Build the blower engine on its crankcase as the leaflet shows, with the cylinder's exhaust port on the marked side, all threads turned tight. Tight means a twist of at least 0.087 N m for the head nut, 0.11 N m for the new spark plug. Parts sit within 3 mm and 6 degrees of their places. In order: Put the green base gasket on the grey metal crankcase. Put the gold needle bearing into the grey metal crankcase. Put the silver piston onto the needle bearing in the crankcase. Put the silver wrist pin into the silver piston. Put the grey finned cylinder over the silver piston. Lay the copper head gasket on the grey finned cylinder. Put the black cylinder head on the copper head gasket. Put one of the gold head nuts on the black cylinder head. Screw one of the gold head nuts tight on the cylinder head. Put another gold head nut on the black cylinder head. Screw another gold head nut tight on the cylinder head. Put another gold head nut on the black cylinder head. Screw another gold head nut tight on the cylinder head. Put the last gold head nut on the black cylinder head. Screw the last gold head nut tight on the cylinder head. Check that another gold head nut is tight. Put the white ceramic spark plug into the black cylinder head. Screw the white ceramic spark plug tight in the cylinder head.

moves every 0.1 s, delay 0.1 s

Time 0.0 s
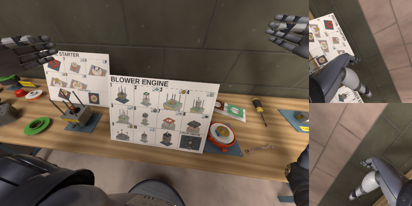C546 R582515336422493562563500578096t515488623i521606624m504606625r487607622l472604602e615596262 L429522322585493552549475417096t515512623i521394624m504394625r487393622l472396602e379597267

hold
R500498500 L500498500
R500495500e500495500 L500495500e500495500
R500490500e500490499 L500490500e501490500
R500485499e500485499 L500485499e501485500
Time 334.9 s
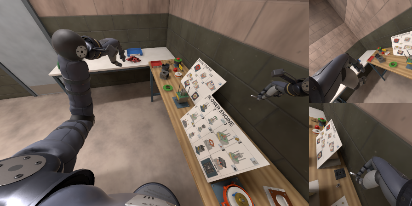C546 R638592351492597521561488579000t515537624i516555625m507545563r490543556l478542550e630583246 L461555368514587548477550416017t515473623i523446625m505434625r490459561l478460555e421599315

R495465520509521491500
R495469518509520491500
R496474515508517493500
R497481510506512494500
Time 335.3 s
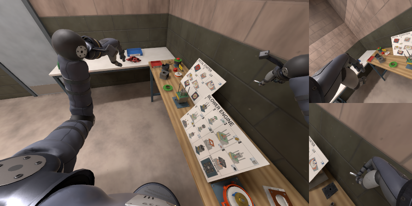C546 R637577360512594533579471554000t515537624i516555625m507545563r490543556l478542550e625580260 L461555368514587548477550416017t515473623i523446625m505434625r490459561l478460555e421599315

R498489505504507496500
R500496502
hold
R501500500500500500500
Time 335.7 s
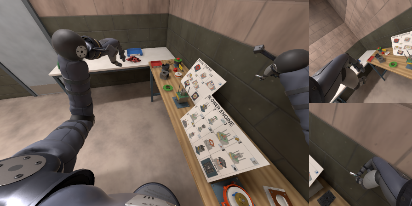C546 R636573362520591536582465545000t515537624i516555625m507545563r490543556l478542550e622579265 L461555368514587548477550416017t515473623i523446625m505434625r490459561l478460555e421599315

R500500500
B500500503
B500500511
B500500524
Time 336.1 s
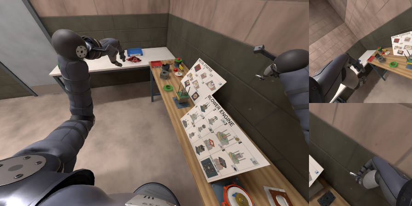C546 R636573362520591536582465545000t515537624i516555625m507545563r490543556l478542550e622579265 L461555368514587548477550416017t515473623i523446625m505434625r490459561l478460555e421599315

R498500500 L498500500 B500500537
R497499501 B500500548
R496499502 B500500557
L497500500 B500500565
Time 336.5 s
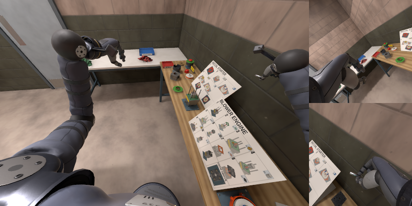C546 R636573363519591536582465545000t515537624i516555625m507545563r490543556l478542550e622579263 L461555368514587548477550416017t515473623i523446625m505434625r490459561l478460555e423599316

B500500570
B500500573
B500500575
B500500575
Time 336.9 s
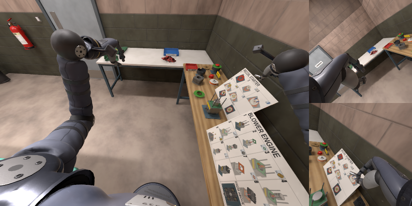C546 R636573363520591536582465545000t515537624i516555625m507545563r490543556l478542550e623579262 L461555368514587548477550416017t515473623i523446625m505434625r490459561l478460555e423599317

R499499500 B500500573
L500500499 B500500568
B500500561
R501500498 B500500552
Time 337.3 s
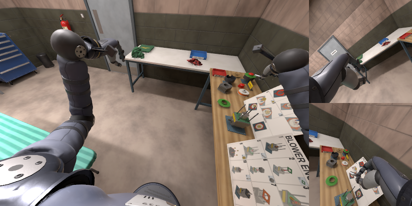C546 R636573363520591536582465545000t515537624i516555625m507545563r490543556l478542550e623579263 L461555368514587548477550416017t515473623i523446625m505434625r490459561l478460555e423599316

R502500498 B500500542
L502499499 B500500531
R502500499 B500500518
R502500499 L502500500 B500500507
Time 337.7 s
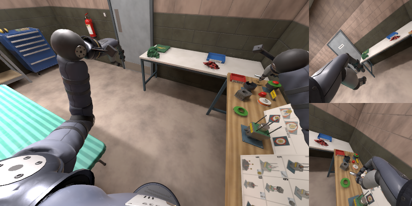C546 R636573363520591536582465545000t515537624i516555625m507545563r490543556l478542550e622579265 L461555368514587548477550416017t515473623i523446625m505434625r490459561l478460555e422599315

R503500498 L503500500 B502500500
B506500499
B510500499
B514500500
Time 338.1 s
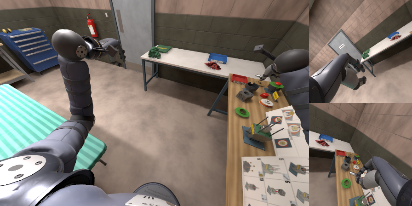C546 R637573363520591536582465545000t515537624i516555625m507545563r490543556l478542550e621579266 L462555368514587548477550417017t515473623i523446625m505434625r490459561l478460555e421599315

B518500500
B522500500
R500501501 B526500500
B530500500
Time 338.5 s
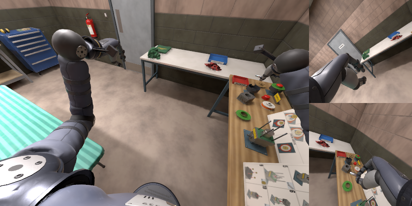C546 R637573362520591536582465545000t515537624i516555625m507545563r490543556l478542550e622579264 L462555368514587548477550416017t515473623i523446625m505434625r490459561l478460555e421599314

L500500501 B533500500
B536500500
B540500500
B543500500
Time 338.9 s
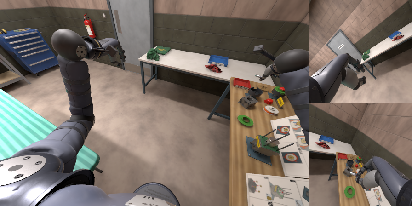C546 R636573362520591536582465545000t515537624i516555625m507545563r490543556l478542550e621579263 L461555368514587548477550416017t515473623i523446625m505434625r490459561l478460555e420599313

B546500499
B549500499
B552500500
B555500500
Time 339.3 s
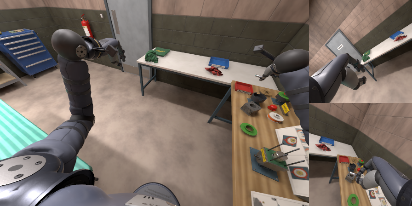C546 R636573363520591536582465545000t515537624i516555625m507545563r490543556l478542550e621579263 L461555368514587548477550416017t515473623i523446625m505434625r490459561l478460555e420599312

B558500500
B560500500
B562500500
B564500500
